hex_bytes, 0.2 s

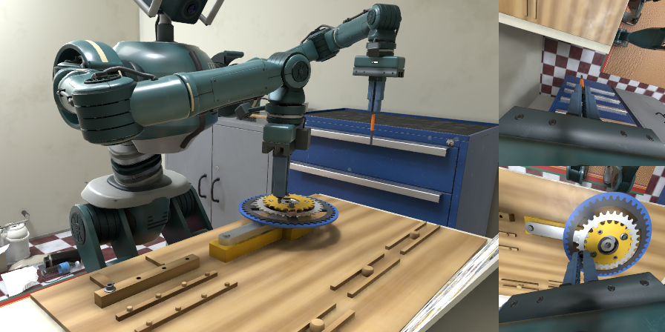R 64 214 734, 0 100 0, 31 0 95, 8. L 313 88 1052, 0 100 0, -76 0 65, 4. Base. Camera 321, 1 23 97, 100 -4 0

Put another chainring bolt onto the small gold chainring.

6BD9DD8078027F1300FFF800800800800800800FF4800800800
